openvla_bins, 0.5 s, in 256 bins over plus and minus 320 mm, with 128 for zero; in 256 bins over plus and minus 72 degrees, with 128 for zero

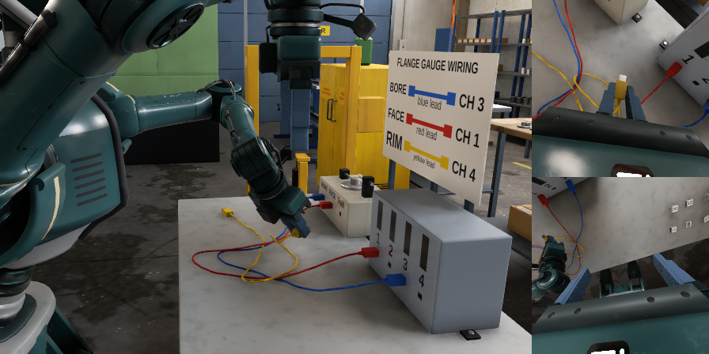R 36 -59 642, -1 97 26, 7 26 -96, 110. L 66 105 987, 43 66 62, 69 20 -70, 19. Base. Camera 440, 1 -97 -26

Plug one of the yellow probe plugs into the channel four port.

128 128 128 128 128 128 255 150 144 77 127 161 137 0 128 128 128
